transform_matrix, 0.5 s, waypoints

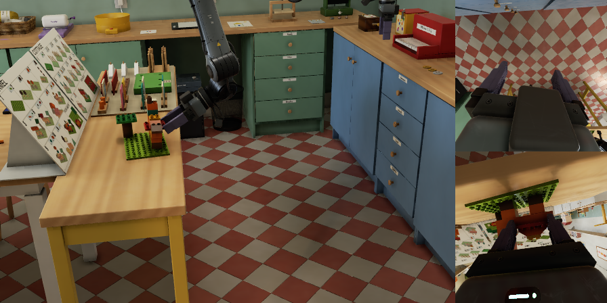R -240 -580 833, -81 -33 -49, 35 -93 6, 63. L 495 171 946, 0 0 -100, 0 -100 0, 94. Base. Camera 155 -2036 1389, -13 91 -40, 99 13 -4
right matrix: 0.475 0.351 -0.807 -0.240 0.124 -0.935 -0.334 -0.580 -0.871 0.058 -0.488 0.833; gripper: 0.063
left matrix: 1.000 0.000 0.000 0.495 0.000 -1.000 0.000 0.171 0.000 0.000 -1.000 0.946; gripper: 0.094
base: 0.000 0.000 0.000

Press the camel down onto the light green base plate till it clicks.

right matrix: 0.475 0.351 -0.807 -0.235 0.124 -0.935 -0.334 -0.579 -0.871 0.059 -0.488 0.836; gripper: 0.076
left matrix: 1.000 0.000 0.000 0.495 0.000 -1.000 0.000 0.170 0.000 0.000 -1.000 0.946
